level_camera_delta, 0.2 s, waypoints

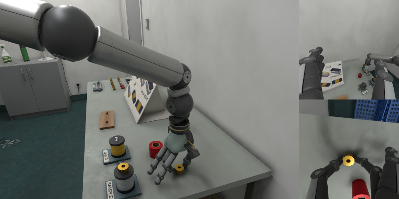R 75 457 493, 0 100 0, -90 0 -43, 24, tips 0 -24 144, 23 92 138, 0 18 146, -23 95 136. L -318 -137 839, 98 15 -12, -12 -2 -99, 126, tips 0 76 145, 23 -74 147, 0 -74 147, -23 -74 147. Base. Camera 476, -2 39 92, 100 5 0

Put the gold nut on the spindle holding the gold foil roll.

R500500500500500500485t500511496i500493504m500483494r500493505 L500500500500500500500 B500500500
